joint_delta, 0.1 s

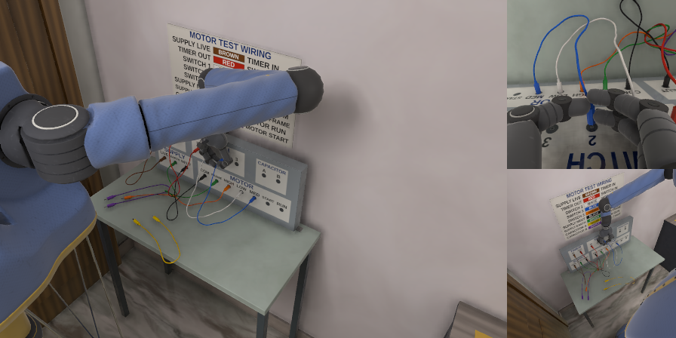R joints 93 43 -111 111 -71 -10 82, 718 -239 211, 10 -2 -99, 27 96 0, 0, tips 0 -13 159, 15 3 160, -15 14 161. Torso joints 910. Camera -417 -861 1178, 73 30 -61, 40 -91 3

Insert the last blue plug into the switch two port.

R500498502487501504491501t500518488i500487492m500482490
